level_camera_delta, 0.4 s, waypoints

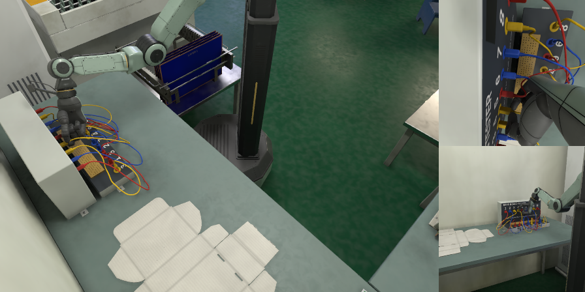R -529 849 699, 18 30 -94, -6 95 29, 0, tips 20 43 129, 24 68 132, 8 54 76, -13 51 68. Base. Camera 1761, 0 78 63, 100 0 0

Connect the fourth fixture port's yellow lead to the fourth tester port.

R503500502500499500500t507530479i507469477m500500500r500500500 B500500500
